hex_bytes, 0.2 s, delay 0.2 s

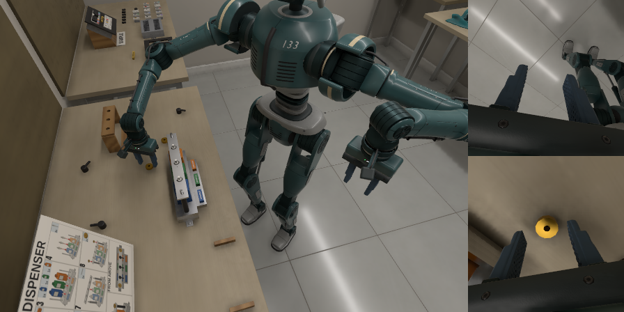R -356 830 717, 0 100 1, -97 0 25, 52. L 302 576 419, 0 100 1, -71 0 71, 46. Base. Camera 1687, -1 74 67, 100 2 0

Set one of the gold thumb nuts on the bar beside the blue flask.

8087FB81580080080086980080080080080080095F800800800
